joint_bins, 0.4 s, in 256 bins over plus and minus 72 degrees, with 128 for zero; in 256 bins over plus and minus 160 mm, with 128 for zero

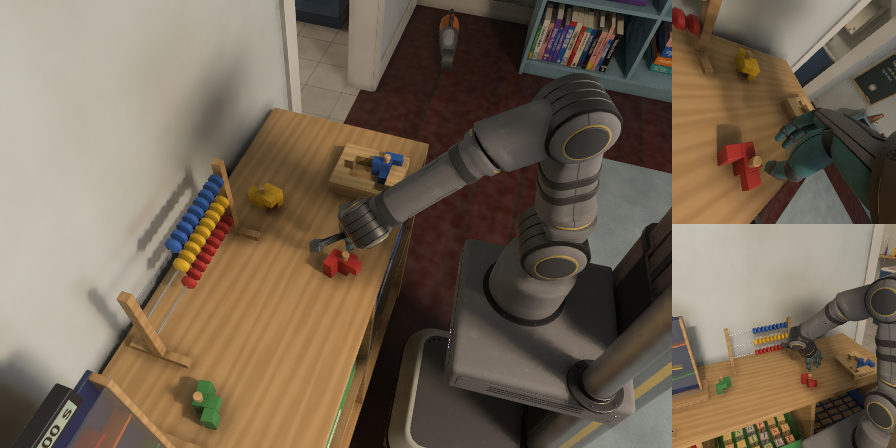R joints -7 5 11 128 -48 57 119, 400 -3 99, 0 -1 -100, 33 -94 1, 28, tips 12 19 104, 20 60 105, 5 59 105. Torso joints 455. Base. Camera 280 563 897, 15 -59 -79, -97 -25 0

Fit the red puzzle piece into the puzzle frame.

127 132 129 129 126 125 133 90 128 128 128 128 128 128 128 128 128 128 128 128 128
